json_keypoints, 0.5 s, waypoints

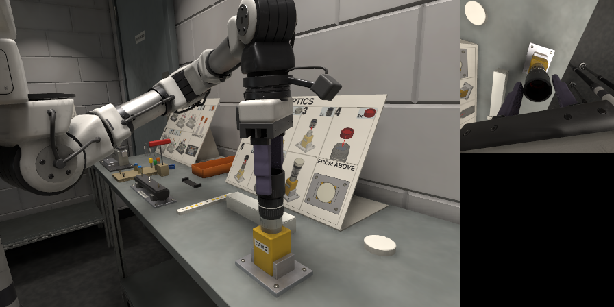R 521 -255 155, 1 0 -100, -86 -50 -1, 52. Base. Camera 249 -555 289, 55 81 -22, 82 -57 -6
{"arm": {"points": [520.2, -255.7, 275.3, 552.2, -237.4, 155.6, 490.0, -273.6, 155.1]}, "base": [0.0, 0.0, 0.000]}

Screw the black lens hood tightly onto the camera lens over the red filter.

{"arm": {"points": [519.4, -255.5, 275.4, 515.2, -219.7, 155.4, 526.4, -290.8, 155.4]}, "base": [-0.1, 0.1, 0.000]}
